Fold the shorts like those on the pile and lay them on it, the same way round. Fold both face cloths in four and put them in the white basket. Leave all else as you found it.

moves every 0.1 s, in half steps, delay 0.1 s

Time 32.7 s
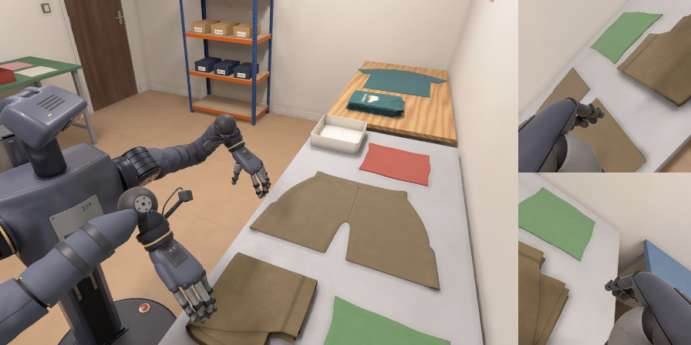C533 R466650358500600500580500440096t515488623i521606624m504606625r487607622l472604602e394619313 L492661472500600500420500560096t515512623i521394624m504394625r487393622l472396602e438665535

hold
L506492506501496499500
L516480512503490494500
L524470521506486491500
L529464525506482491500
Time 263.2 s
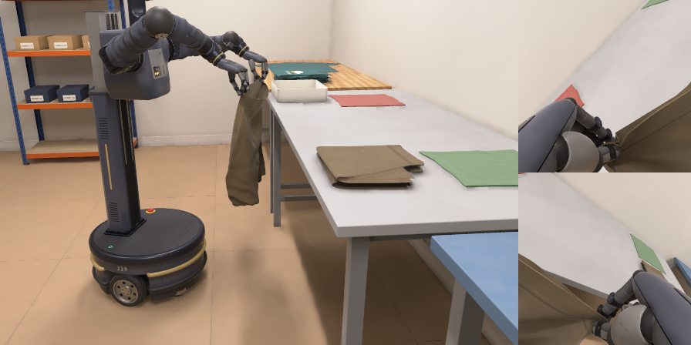C519 R482570694517599495596483476000t516539625i521549625m509551627r488546621l473588610e422504630 L502570772517598495404518524000t521459625i523446627m505454625r487453621l472451609e450537859

hold
hold
hold
B504500500
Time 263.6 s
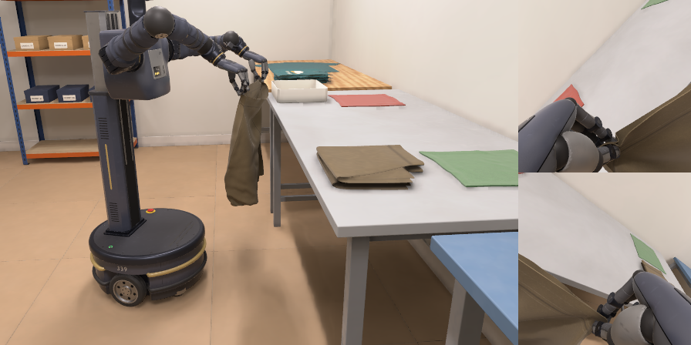C519 R482570694517599495596483476000t516539625i521549625m509551627r488546621l473588610e422504630 L502570772517598495404518524000t521459625i523446627m505454625r487453621l472451609e450537859

B512500499
B520500499
B528500498
B536500497
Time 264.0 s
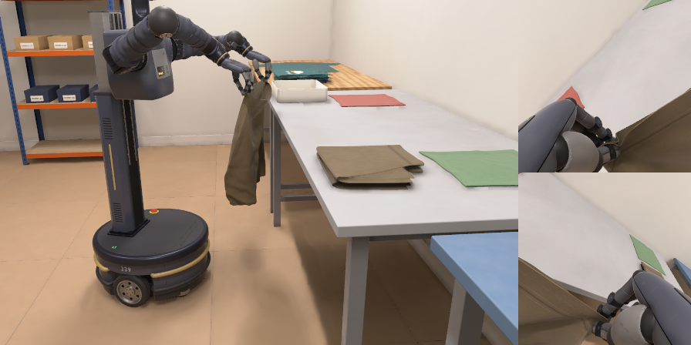C519 R489570692517598495595483476000t516539625i521549625m509551627r488546621l473588610e429504628 L509570770517598495405518524000t521459625i523446627m505455625r487453621l472451609e458537857

B543500497
B549500497
B555500496
B561500495
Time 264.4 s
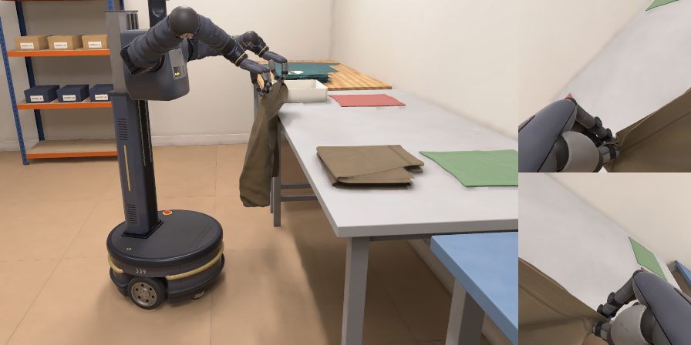C519 R509570686517598495595483475000t516539625i521549625m509551627r488546621l473588610e448504622 L530570764517598495405518525000t521459625i523446627m505455625r487453621l472451609e479537851

B565500495
B567500495
B569500495
B571500495
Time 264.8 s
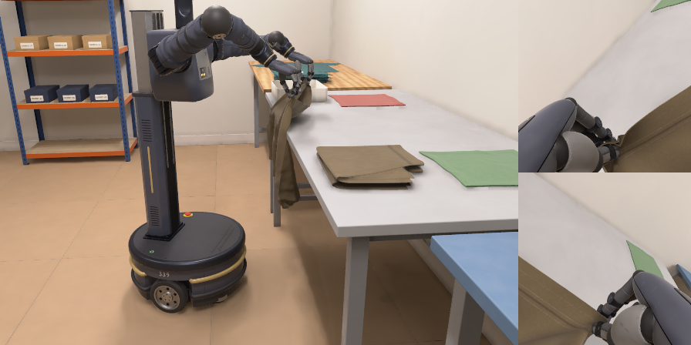C519 R537570677516598495595483474000t516539625i521549625m509551627r488546621l473588610e475504614 L558570754517598495405518526000t521459625i523446627m505455625r487453621l472451609e509537842

B571500495
B570499495
B568499495
B565500497
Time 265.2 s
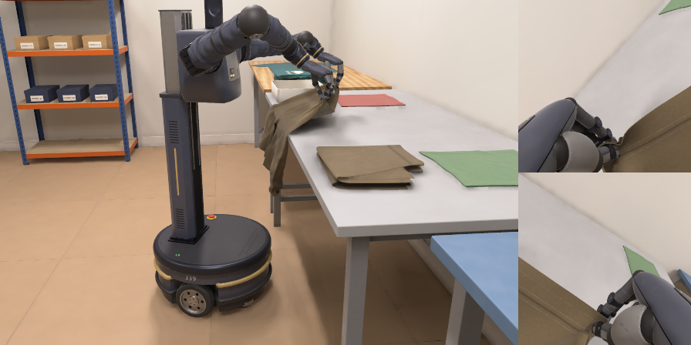C519 R565570666516599495594483472000t516539625i521549625m509551627r488546621l473588610e502504604 L588570743517598495406518528000t521459625i523446627m505455625r487453621l472451609e540537832

B561500498
B556500496
B551500496
B545500497
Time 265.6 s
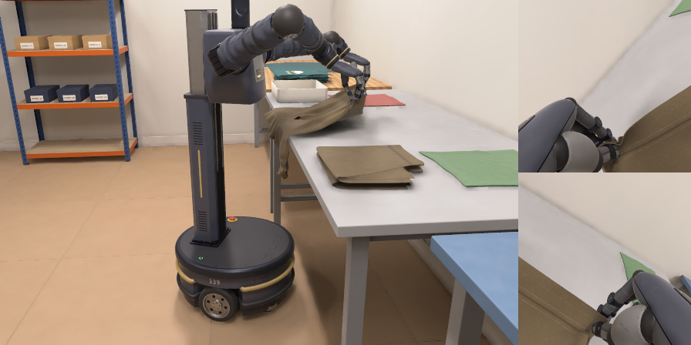C519 R589570658516599494594483471000t516539625i521549625m509551627r488546621l473588610e525504597 L612570735517598495406517528000t521459625i523446627m505455625r487453621l472451609e565537824

B537500497
B529500498
B522500499
B514500499
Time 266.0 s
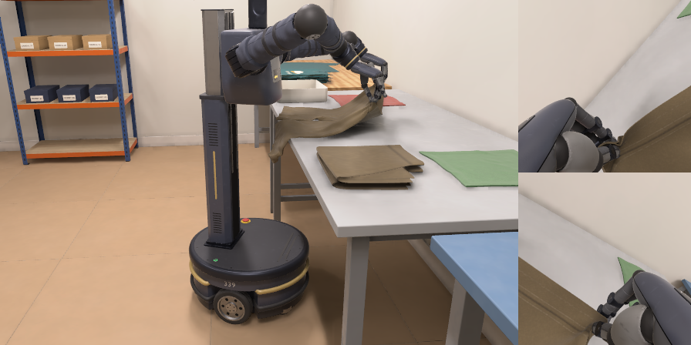C519 R601570654516599494594483471000t516539625i521549625m509551627r488546621l473588610e537504592 L625570730517598495406517529000t521459625i523446627m505455625r487453621l472451609e578537819

hold
hold
hold
hold
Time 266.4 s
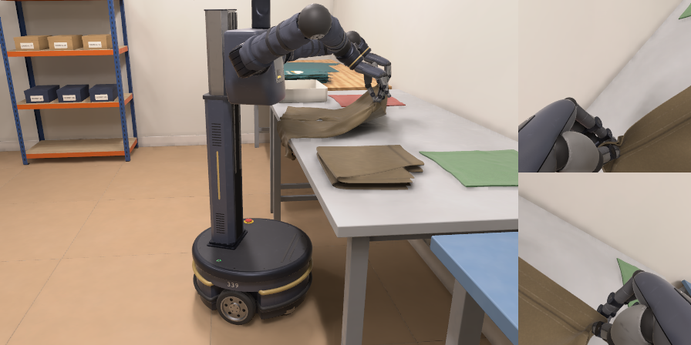C519 R602570653516598494594483471000t516539625i521549625m509551627r488546621l473588610e538504592 L626569730517598494406518529000t521459625i523446627m505455625r487453621l472451609e580537819

hold
hold
hold
hold
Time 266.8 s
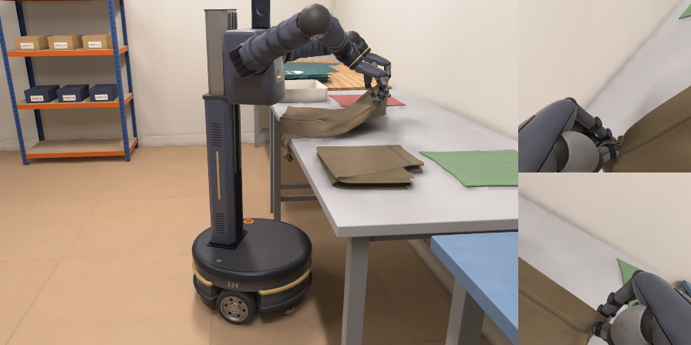C519 R602570653516599494594483471000t516539625i521549625m509551627r488546621l473588610e538504592 L626570730517598494406518529000t521459625i523446627m505455625r487453621l472451609e580537819

hold
hold
hold
hold
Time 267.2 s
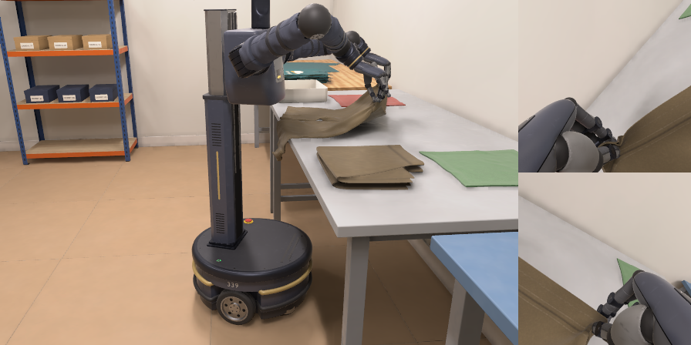C519 R602570653516599494594483471000t516539625i521549625m509551627r488546621l473588610e538504592 L626570730517598494406518529000t521459625i523446627m505455625r487453621l472451609e580537819

hold
hold
R500500500
hold
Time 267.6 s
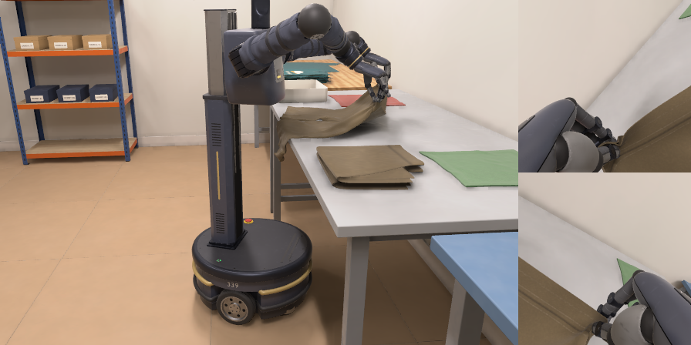C519 R602570653516599494594483471000t516539625i521549625m509551627r488546621l473588610e538504592 L626570730517598494406518529000t521459625i523446627m505455625r487453621l472451609e580537819

hold
hold
hold
hold
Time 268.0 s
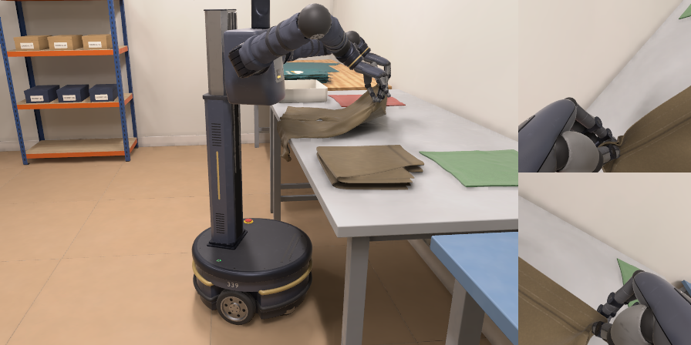C519 R602570653516599494594483471000t516539625i521549625m509551627r488546621l473588610e538504592 L626570730517598494406518529000t521459625i523446627m505455625r487453621l472451609e580537819

hold
hold
hold
hold
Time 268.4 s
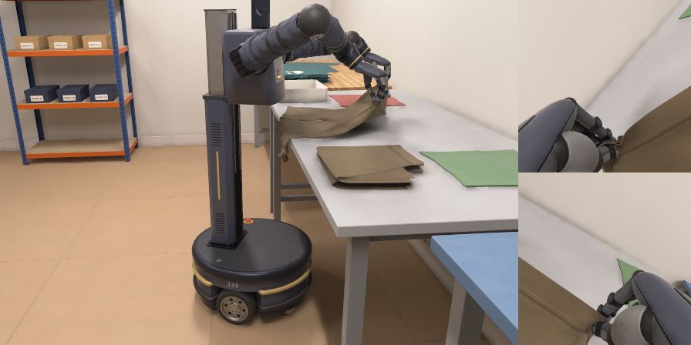C519 R602570653516599494594483471000t516539625i521549625m509551627r488546621l473588610e538504592 L626570730517598494406518529000t521459625i523446627m505455625r487453621l472451609e580537819

hold
hold
hold
hold
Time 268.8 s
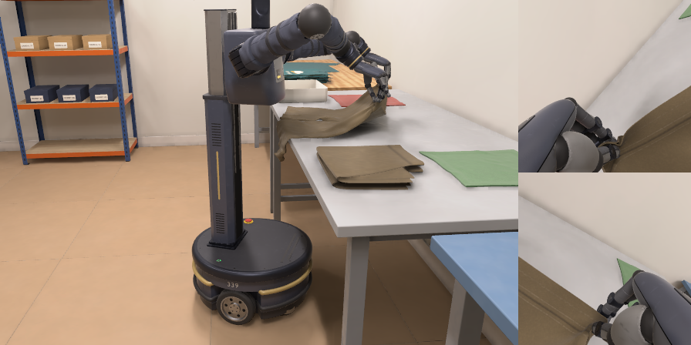C519 R602570653516599494594483471000t516539625i521549625m509551627r488546621l473588610e538504592 L626570730517598494406518529000t521459625i523446627m505455625r487453621l472451609e580537819

hold
hold
hold
hold
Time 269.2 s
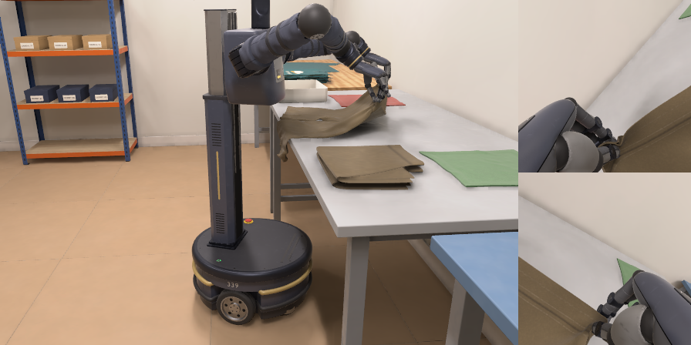C519 R602570653516599494594483471000t516539625i521549625m509551627r488546621l473588610e538504592 L626570730517598494406518529000t521459625i523446627m505455625r487453621l472451609e580537819

hold
hold
hold
hold
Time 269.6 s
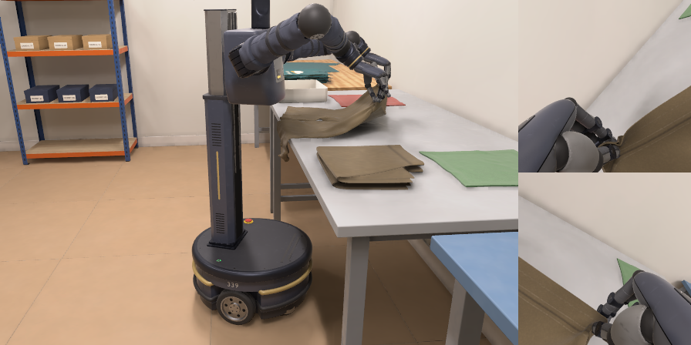C519 R602570653516599494594483471000t516539625i521549625m509551627r488546621l473588610e538504592 L626570730517598494406518529000t521459625i523446627m505455625r487453621l472451609e580537819

hold
hold
hold
hold
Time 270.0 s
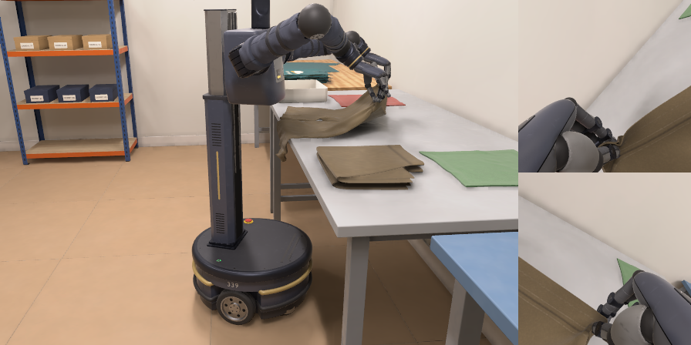C519 R602570653516599494594483471000t516539625i521549625m509551627r488546621l473588610e538504592 L626570730517598494406518529000t521459625i523446627m505455625r487453621l472451609e580537819

hold
R502500499 L502500499
R510504497 L508504498501500502500
R517510495501500502500 L517510495
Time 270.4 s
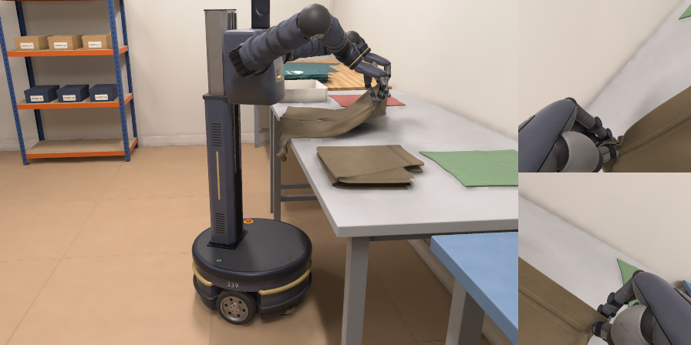C519 R603570653516598494594483471000t516539625i521549625m509551627r488546621l473588610e538505592 L627570729516599495406517529000t521459625i523446627m505455625r487453621l472451609e580537819

R523514493501500504500 L523514493501500504500
R526516490501500504500 L527516493
R530518488501500504500 L529518493501500504500
R532518490501498504500 L530518490501500504500
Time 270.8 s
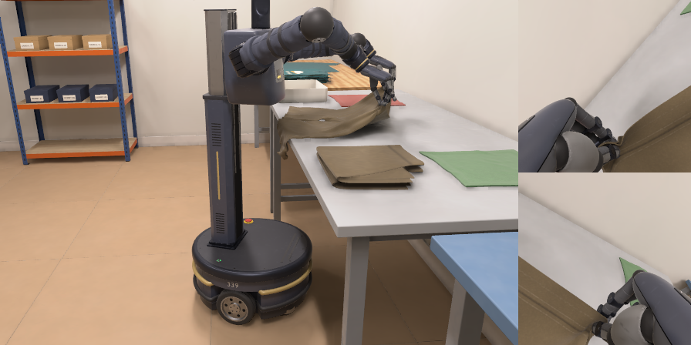C519 R609574651513599495595486471000t516539625i521549625m509551627r488546621l473588610e540507592 L632574728514599495405514529000t521459625i523446627m505455625r487453621l472451609e583538816

R536518488501498504500 L534518489501498504500
R538520488501500504500e513510506 L537520490501498504500
R540522487502500506500e513508508 L539522490502500506500
R542520487502500506500e515512508 L541520489502500506500
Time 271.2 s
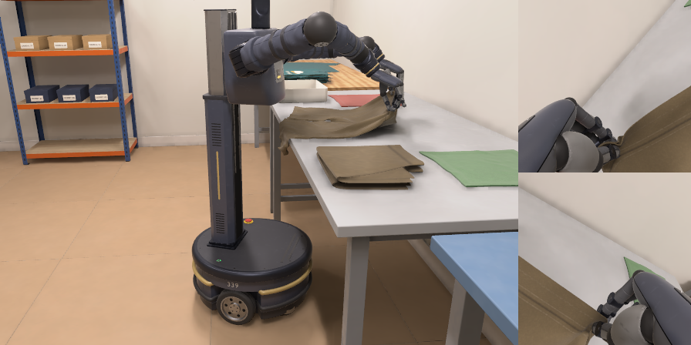C519 R617578649509599496595490471000t516539625i521549625m509551627r488546621l473588610e543510594 L640578726510599496405510529000t521459625i523446627m505455625r487453621l472451609e587540811

R543520484501500504500e515516508 L543520488501500504500
R546520485503500503500e515516508 L543520488501500504500
R546520485504500505500e519516513 L543520488502498506500
R546518485502498506500 L544518488502498506500
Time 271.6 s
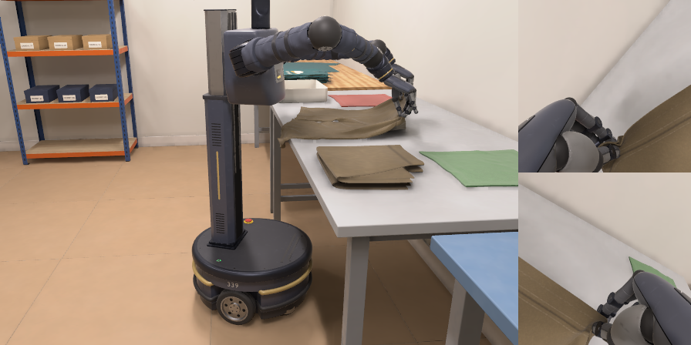C519 R626583646505600498596494471000t516539625i521549625m509551627r488546621l473588610e547513596 L649583723505600498404506528000t521459625i523446627m505455625r487453621l472451609e591541806

R546518485502498506500 L546518485502500506500
R545516483502500506500 L546516487502500506500
R545514483501500504500 L544514488503500503500
R546512485501500504500 L543512488501498504500
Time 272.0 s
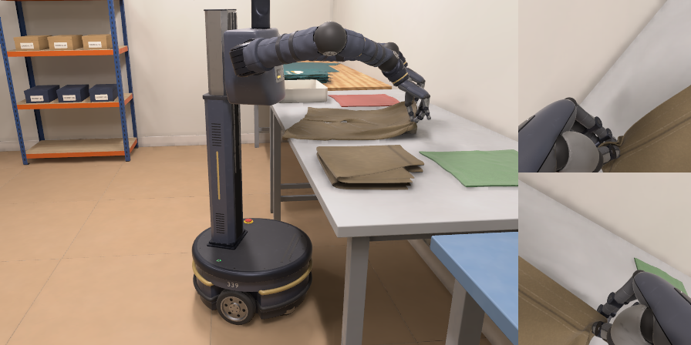C519 R636587643501600499596499472000t516539625i521549625m509551627r488546621l473588610e551518600 L659586720501600499404501528000t521459625i523446627m505455625r487453621l472451609e595543798

R544510486502500506500 L543510488502498506500e518496465
R542510487502498506500 L541510489502500506500
R542508487501498504500 L539508490501500504500
R539508485501500504500e518512524 L537508490501500504500
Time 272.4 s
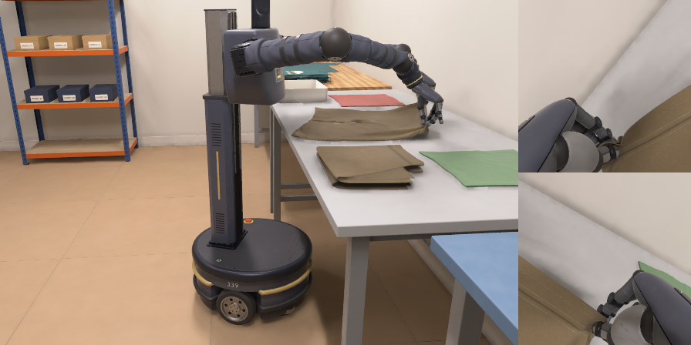C519 R645589640496600500596504473000t516539625i521549625m509551627r488546621l473588610e556522604 L668589718496600500404496528000t521459625i523446627m505455625r487453621l472451609e599543790

R536506488 L535506491503500503500
R532506490501500504500 L533504492503498503500
R530504488501500504500 L530504490
R528504489501500502500 L529504491501500502500
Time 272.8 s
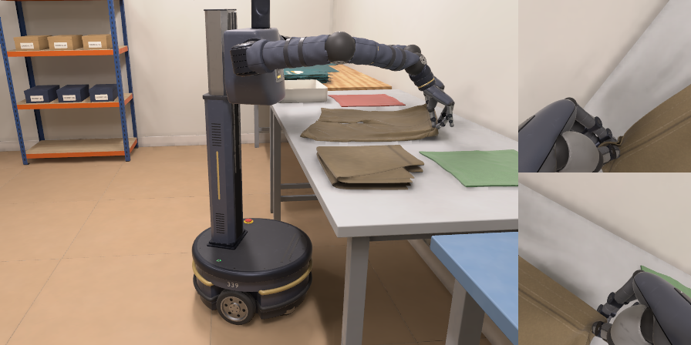C519 R653590637493600502596507473000t516539625i521549625m509551627r488546621l473588610e560525610 L675590715493600502404493527000t521459625i523446627m505455625r487453621l472451609e602543783

R525504492501500502500 L523504495501500504500
R521502493501500502500 L520502496
R513500496 L512502498
hold
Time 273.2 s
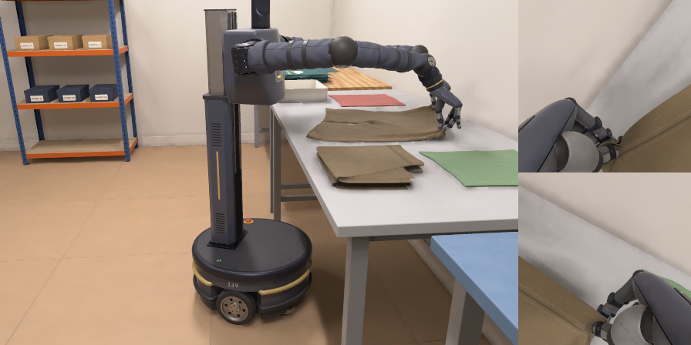C519 R657591636491600502596509473000t516539625i521549625m509551627r488546621l473588610e563528614 L679591714491600502404491527000t521459625i523446627m505455625r487453621l472451609e603543778

hold
L498498501
R499500498
R499502498 L502502499
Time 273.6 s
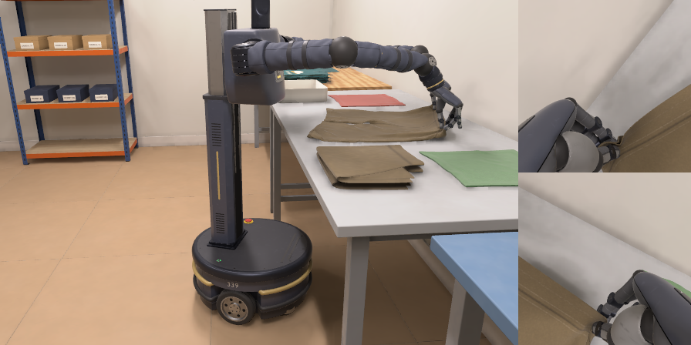C519 R657591636492600502596508473000t516539625i521549625m509551627r488546621l473588610e563528614 L679591714492600502404491527000t521459625i523446627m505455625r487453621l472451609e603543778

R501506497 L504506499
R506510498 L506512498499500498500
R508514498499500498500 L508514499
R508518498499500496500 L508516499499500498500
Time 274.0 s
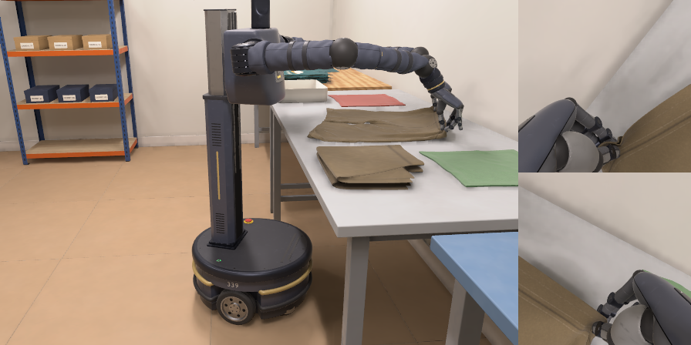C519 R658593636492600502596508473000t516539625i521549625m509551627r488546621l473588610e563529614 L680593714493600502404492527000t521459625i523446627m505455625r487453621l472451609e603544777

R508520498 L508518499499500496500
R510516497501500497500 L508518498
R507512496 L508514499499500498500
R505512496499500498500 L506510500
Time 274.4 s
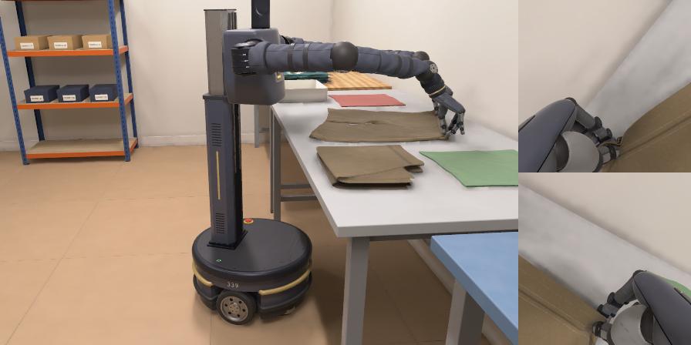C519 R660597635494600502596506473000t516539625i521549625m509551627r488546621l473588610e564532615 L682597714494600501404494527000t521459625i523446627m505455625r487453621l472451609e603546776

hold
hold
hold
hold
Rt502526488i498488494m496492495r499505502l500502499 L500500500t497474488i497514494m500500498r500495502l498495501
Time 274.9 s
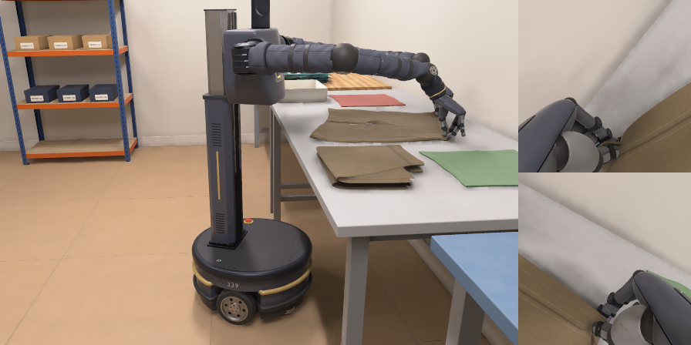C519 R661597635495600501596505473000t516539625i521549625m509551627r488546621l473588610e564532616 L682597713494600501404494527000t521459625i523446627m505455625r487453621l472451609e603546776

Rt500500499i500513503m496510500r497520504l500503499 Lt495501498i499491500m498479503r499481504l496481503
Rt500471501i500535502m498535501r498538502l500505498 Lt494530500i499470500m499463503r500461501l498463501
Rt501466501i501535501m499538501r498537499 Lt494541500i500468499m499458500r500463499l503468499
Rt500466499i500526498m499525498r501525497l501505498 L499500498t497537500m500472498r501477497l503477496
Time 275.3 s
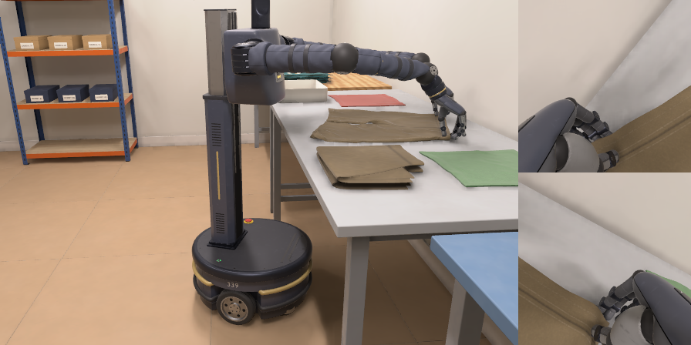C519 R661597635495600501596505473046t515518626i521579628m505580628r485580624l472589609e564532616 L682597714494600501404494527046t516482626i521420627m504421627r487418624l470418611e603546776

Ri500514497m499512497r501508498l500505498 Lt499517498i500488498r501490498l502489496
Rt500493499r502505499 Lt500505499l501494498
Ri500503499
Ll500497499
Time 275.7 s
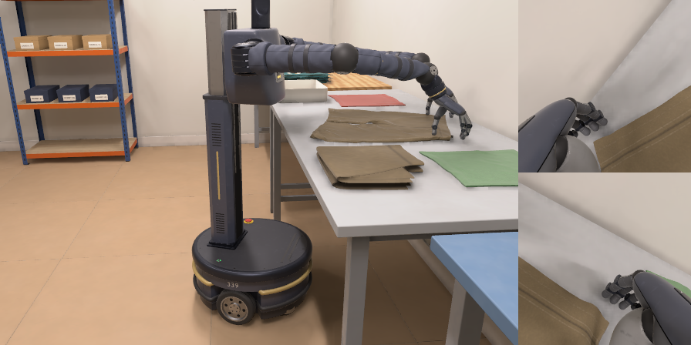C519 R661597635495600501596505473075t515502624i521592625m504592626r487591622l473591608e564532616 L682597713494600501404494527076t515499624i521408625m504408625r488408622l473408608e603547775

hold
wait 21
R500480500499500498500t500505500i500494500m500495500r500496500l500495501 L500480500499500498500t500494500i500506500m500505500r500505500l500505502
R498462501499500496500t500512500i500487500m500488500r500489500l500488501e496472493 L500462500499500496500t500487500i500513500m500512500r500511500l500511502e502476508
R498454501499500496500t500512500i500488500m500488500r500489500 L498454501501500496500t500487500i500513500m500512500r500511500l500512501e499474511
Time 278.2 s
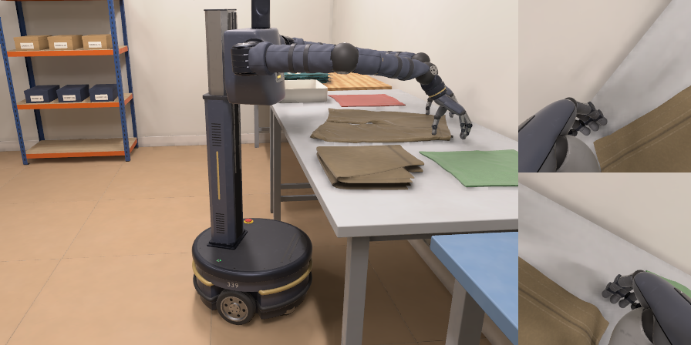C519 R661595635496600501596504473069t516504624i521588625m504589626r487590622l473587610e563530615 L683595713495600501404495527069t515496624i521412625m504411625r488411622l472409609e603544776

R498456501499500496500t499511500i500494500m500489500r500489500l499494499 L498456501501500496500t500494500i500502500l500507500
R500456500t499503500i500495500m500495500r500495500l499500499 L500456500499500496500t500492500i500504500m501501500r500506500l500505499
R500456500499500498500t500503500m500497500r500496500l500500499 L501456502t500499500m500503500r500503500l500503500
R498456501499500496500t500501500i500498500 L498456501499500498500t500497500i500505500m500504500r500503500
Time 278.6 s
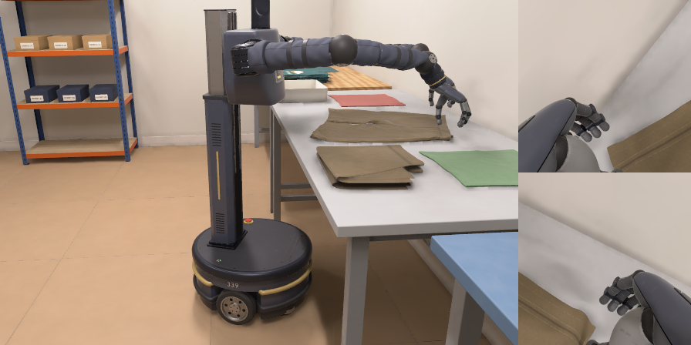C519 R661585635498600500596502473047t515516625i521578625m504577626r488578622l472579609e562525614 L683585713499600501404499527048t515484624i521421625m504420625r488422622l472421609e603540778

R498454501t501510498i500495499m500497499 L496456499499500496500t501491499i500505500
R491454499t500502500i500498500m500499500 L492452501t500498500i500501500
R484450497i500501500e486466488 L487450504t500492499i500505499m500503499
R480448496i500502501 L483448505t500504500i500499500m501500500
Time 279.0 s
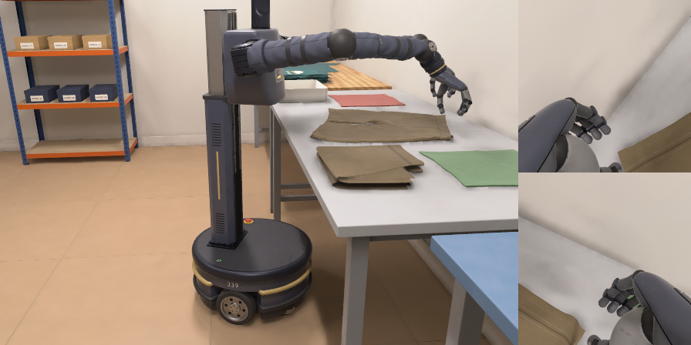C519 R659575635500600500596500473039t515521624i521574625m504575625r488576622l473579609e560519612 L681575714500600500404500527039t515479624i521426625m504424625r488423622l472422609e603537780

R478446497t500498500i500501500m500501500 L481446506m500499500
R479448498 L481448506t500505501
R480450498 L483448505e497470509
R480448496 L483450505i500499500
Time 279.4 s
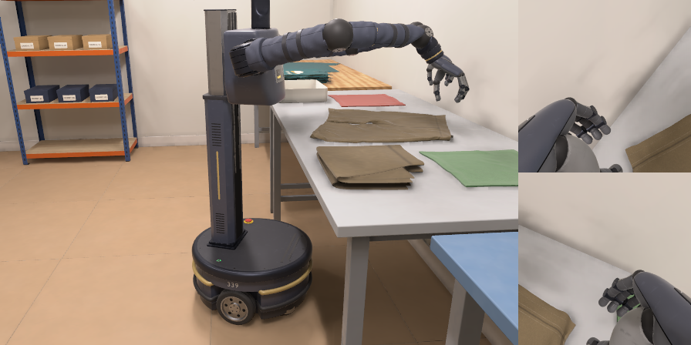C519 R655564634500600500596500473043t515518624i521575625m504576625r488576622l473579609e556513608 L677564715501600500404501527043t515482624i521425625m504424625r488423622l472422609e602531782

R480452498 L482452504
R487470500 L488470502
L496490501
R502500499500500500500
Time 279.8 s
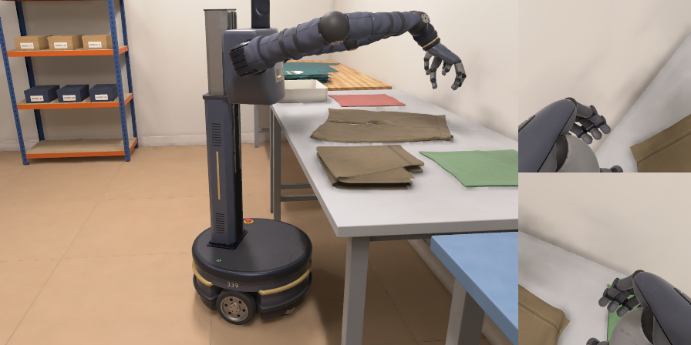C519 R652556634500600500596500473043t515518624i521575625m504576625r488576622l473579609e554509607 L674556716501600500404501527043t515482625i521424625m504424625r488423622l472422609e602528783

R502502499
hold
hold
L499498498
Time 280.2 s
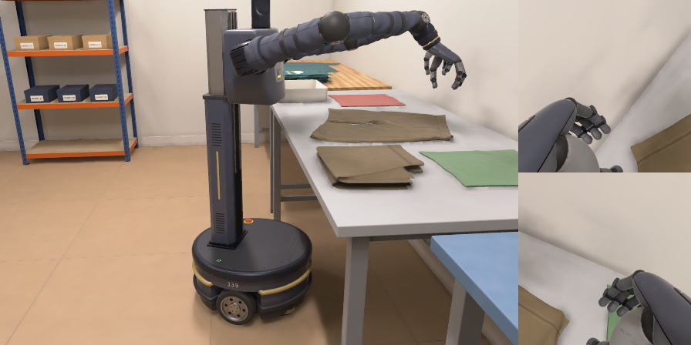C519 R652556634500600500596500473043t515518624i521575625m504576625r488576622l473579609e554509607 L675556716500600500404500527043t515482625i521424625m504424625r488423622l472422609e602528783

R499500498
hold
hold
hold
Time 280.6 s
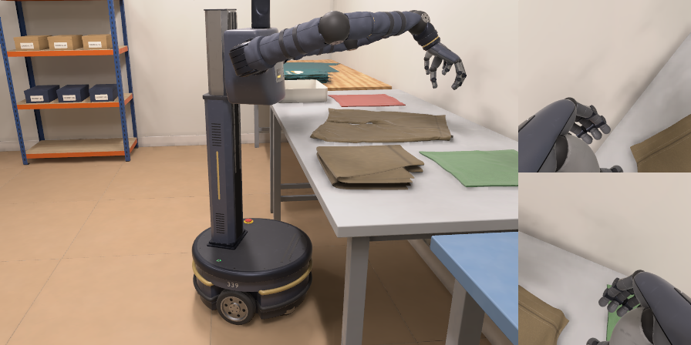C519 R652556634500600500596500473043t515518624i521575625m504576625r488576622l473579609e554509607 L675556715500600500404500527043t515482625i521424625m504424625r488423622l472422609e602528783

R481496485 L488496489
R462494466e464488461 L478494478
R446490450e450484449 L469490468500502500500
R440488444 L465486463
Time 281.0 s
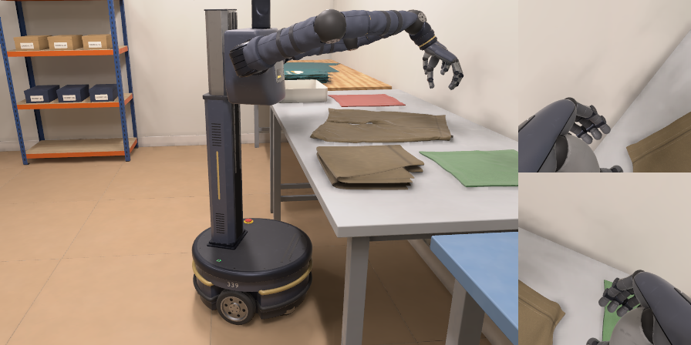C519 R645555627500600500596500473043t515518624i521575625m504576625r488576622l473579609e548507600 L671555711500600500404500527043t515482625i521424625m504424625r488423622l472422609e602528782

R434486439500502500500 L463486462500502500500
R429486435 L459488458
R422486428 L456486453
R417486426501502502500e415502443 L453484452500502500500e501484477
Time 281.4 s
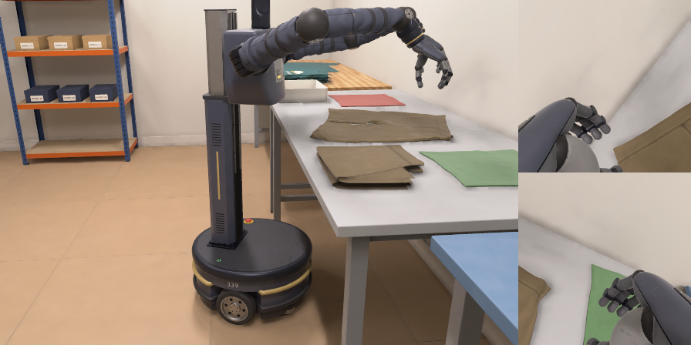C519 R630552613501600499596499472043t515518624i521575625m504576625r488576622l473579609e532507586 L662552702500600500404500528043t515482625i521424625m504424625r488423622l472422609e603526778

R417486424e411504451 L453484450e505482475
R417484426e412512455 L453486452500502500500e504486473
R420486427e414518460 L456488455e504488472
R426486431500502500500 L459486456
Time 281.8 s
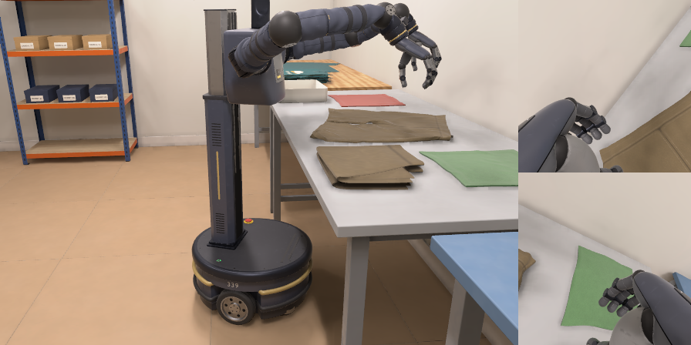C519 R612549597500600500596499471043t515518624i521575625m504576625r488576622l473579609e512510576 L652549692501600500404501529043t515482625i521424625m504424625r488423622l472422609e604523773

R432490438 L462488460501502502500
R438488444 L465488463
R449490451 L471492467
R458492461501502502500 L477492474
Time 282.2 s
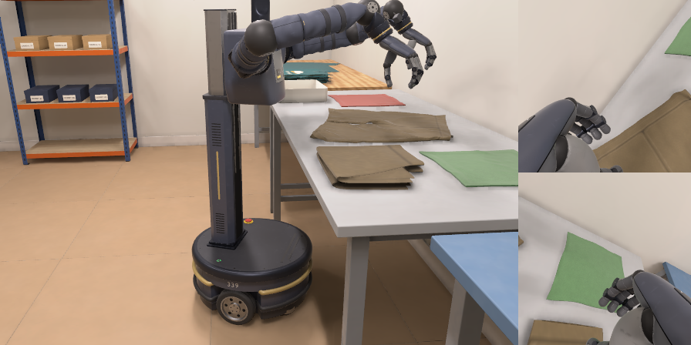C519 R598546584501600500595499470043t515518624i521575625m504576625r488576622l473579609e498515572 L644546684500600500405500530043t515482625i521424625m504424625r488423622l472422609e604521767

R476496478 L488496487
L495498497
hold
R501500502
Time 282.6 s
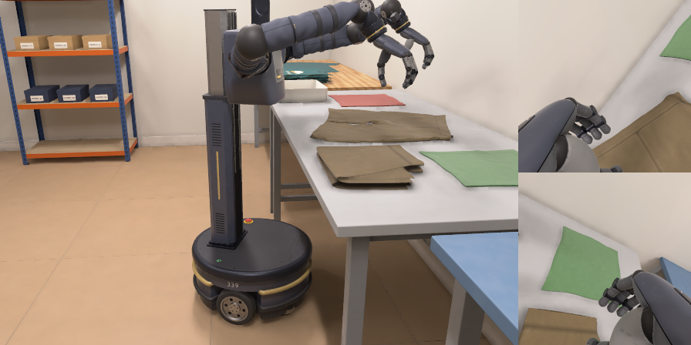C519 R595546582500600500595500469043t515518624i521575625m504576625r488576622l473579609e495517571 L643546682500600500405500530043t515482625i521424625m504424625r488423622l472422609e604521766

hold
hold
B500500498
B500500491
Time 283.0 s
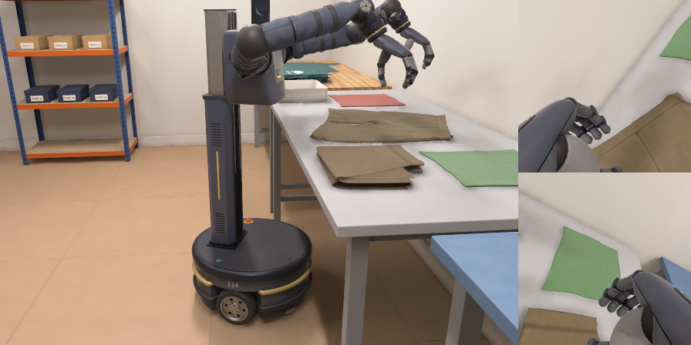C519 R595546581500600500595500469043t515518624i521575625m504576625r488576622l473579609e495517571 L643546682500600500405500530043t515482625i521424625m504424625r488423622l472422609e604521765

B500500482
B500500472
R497500497 L499500496500502500500 B500500463
L499500496 B500500454
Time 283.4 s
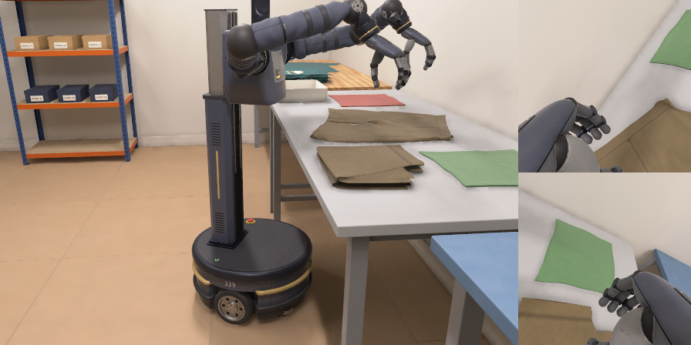C519 R584546574500600500593500462043t515518624i521575625m504576625r488576622l473579609e484517571 L640546670500600500407500538043t515482625i521424625m504424625r488423622l472422609e608521756

B500500447
R497498499 B500500440
B500500434
R497500499 L497498499 B500500429
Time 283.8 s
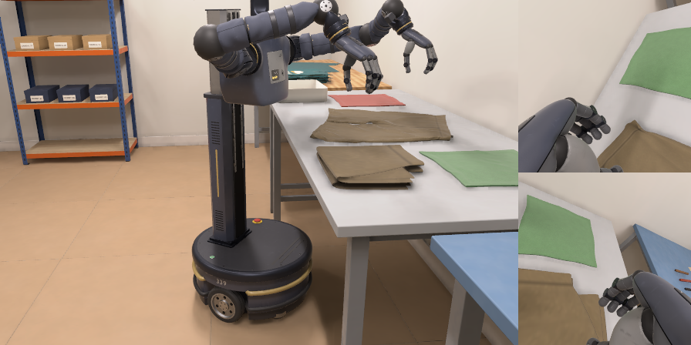C519 R559546559500600500584500446043t515518624i521575625m504576625r488576622l473579609e459517574 L631546644500600500416500554043t515482625i521424625m504424625r488423622l472422609e615521735

B500500425
B500500422
B500500420
L500500500 B500500418
